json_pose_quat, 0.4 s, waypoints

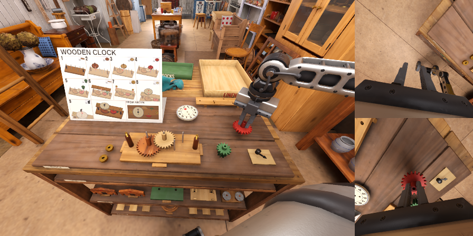R 331 -388 103, 0 0 -100, -87 -49 -1, 15. L 413 391 188, 0 0 -100, 4 -100 0, 32. Base. Head -23 45. Camera 115 -32 465, 65 -27 -71, -39 -92 0
{"right": {"position": [0.331, -0.388, 0.103], "rotation": [0.002, -0.865, 0.503, -0.001], "gripper": 0.015}, "left": {"position": [0.413, 0.391, 0.188], "rotation": [0.001, 1.000, 0.020, 0.000], "gripper": 0.032}, "base": [0.000, 0.000, 0.000], "head": [-0.397, 0.785]}

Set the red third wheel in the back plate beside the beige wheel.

{"right": {"position": [0.349, -0.254, 0.164], "rotation": [0.002, -0.865, 0.502, 0.000], "gripper": 0.001}, "head": [-0.394, 0.785]}
